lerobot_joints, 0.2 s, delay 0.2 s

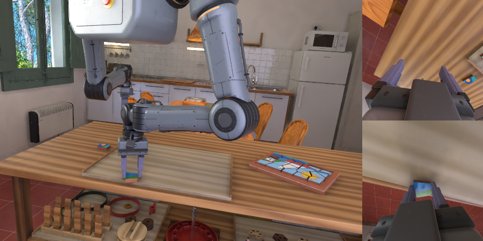R joints 0 26 -95 112 19 -86 19, 35 -14 34, -1 0 -100, 83 -55 0, 42. L joints 5 4 35 97 3 -104 -72, 389 495 133, 0 0 -100, -57 -82 0, 94. Torso joints 595. Base. Camera -488 -644 423, 75 62 -23, 65 -76 7
{"right_j1.pos": 0.4, "right_j2.pos": 26.3, "right_j3.pos": -94.9, "right_j4.pos": 112.1, "right_j5.pos": 19.1, "right_j6.pos": -85.6, "right_j7.pos": 19.1, "right_grip.pos": 45, "left_j1.pos": 5.3, "left_j2.pos": 4.2, "left_j3.pos": 34.5, "left_j4.pos": 97.1, "left_j5.pos": 2.5, "left_j6.pos": -104.0, "left_j7.pos": -71.7, "left_grip.pos": 100, "t1.pos": 595.4, "forward.pos": 0.0, "left.pos": 0.0, "turn_left.pos": 0.0}

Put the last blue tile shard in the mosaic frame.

{"right_j1.pos": 1.6, "right_j2.pos": 27.0, "right_j3.pos": -95.6, "right_j4.pos": 115.2, "right_j5.pos": 19.4, "right_j6.pos": -88.0, "right_j7.pos": 19.8, "right_grip.pos": 42, "left_j1.pos": 5.3, "left_j2.pos": 4.2, "left_j3.pos": 34.5, "left_j4.pos": 97.1, "left_j5.pos": 2.5, "left_j6.pos": -104.0, "left_j7.pos": -71.7, "left_grip.pos": 100, "t1.pos": 595.4, "forward.pos": 0.0, "left.pos": 0.0, "turn_left.pos": 0.0}
